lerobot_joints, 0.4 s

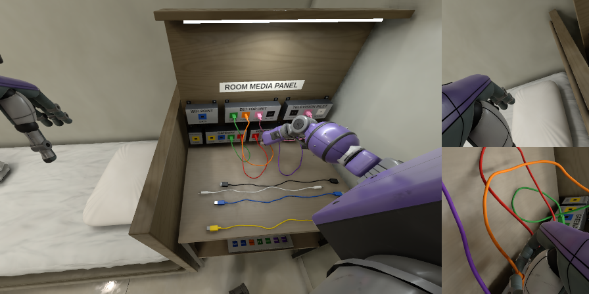R joints 30 57 -11 73 83 -47 -108, 513 -500 856, 54 -41 -73, 32 91 -27, 0, tips 18 37 106, 19 54 108, 7 44 73, -10 41 65. L joints 98 45 -50 122 63 -107 61, 468 152 1187, 0 0 -100, -100 0 0, 96, tips 15 12 123, 21 -106 124, 4 -106 125, -13 -107 122. Torso joints 484. Base. Head -27 46. Camera 130 -36 1376, 62 -31 -72, -45 -89 0
{"right_j1.pos": 30.4, "right_j2.pos": 56.8, "right_j3.pos": -11.4, "right_j4.pos": 73.1, "right_j5.pos": 82.6, "right_j6.pos": -47.1, "right_j7.pos": -108.5, "right_grip.pos": 0, "right_thumb_x.pos": 17.7, "right_thumb_y.pos": 37.2, "right_thumb_z.pos": 105.9, "right_index_x.pos": 19.1, "right_index_y.pos": 53.9, "right_index_z.pos": 107.7, "right_middle_x.pos": 6.5, "right_middle_y.pos": 43.6, "right_middle_z.pos": 73.3, "right_ring_x.pos": -10.1, "right_ring_y.pos": 40.6, "right_ring_z.pos": 65.3, "left_j1.pos": 97.9, "left_j2.pos": 45.0, "left_j3.pos": -49.7, "left_j4.pos": 121.6, "left_j5.pos": 63.0, "left_j6.pos": -107.4, "left_j7.pos": 60.6, "left_grip.pos": 100, "left_thumb_x.pos": 15.1, "left_thumb_y.pos": 12.0, "left_thumb_z.pos": 123.1, "left_index_x.pos": 21.1, "left_index_y.pos": -105.7, "left_index_z.pos": 124.2, "left_middle_x.pos": 4.0, "left_middle_y.pos": -106.2, "left_middle_z.pos": 125.3, "left_ring_x.pos": -12.5, "left_ring_y.pos": -106.9, "left_ring_z.pos": 121.5, "t1.pos": 483.9, "forward.pos": 0.0, "left.pos": 0.0, "turn_left.pos": 0.0, "pan.pos": -26.8, "tilt.pos": 45.8}

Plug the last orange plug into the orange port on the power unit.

{"right_j1.pos": 30.5, "right_j2.pos": 56.8, "right_j3.pos": -11.4, "right_j4.pos": 73.1, "right_j5.pos": 82.6, "right_j6.pos": -47.1, "right_j7.pos": -108.5, "right_grip.pos": 0, "right_thumb_x.pos": 18.6, "right_thumb_y.pos": 45.2, "right_thumb_z.pos": 102.3, "right_index_x.pos": 20.5, "right_index_y.pos": 44.7, "right_index_z.pos": 103.9, "right_middle_x.pos": 6.6, "right_middle_y.pos": 43.6, "right_middle_z.pos": 68.6, "right_ring_x.pos": -10.1, "right_ring_y.pos": 40.6, "right_ring_z.pos": 61.0, "left_j1.pos": 97.9, "left_j2.pos": 45.0, "left_j3.pos": -49.8, "left_j4.pos": 121.6, "left_j5.pos": 63.0, "left_j6.pos": -107.3, "left_j7.pos": 60.6, "left_grip.pos": 100, "left_thumb_x.pos": 15.1, "left_thumb_y.pos": 12.0, "left_thumb_z.pos": 123.1, "left_index_x.pos": 21.1, "left_index_y.pos": -105.7, "left_index_z.pos": 124.2, "left_middle_x.pos": 4.0, "left_middle_y.pos": -106.2, "left_middle_z.pos": 125.3, "left_ring_x.pos": -12.5, "left_ring_y.pos": -106.9, "left_ring_z.pos": 121.5, "t1.pos": 483.9, "forward.pos": 0.0, "left.pos": 0.0, "turn_left.pos": 0.0, "pan.pos": -26.7, "tilt.pos": 45.8}
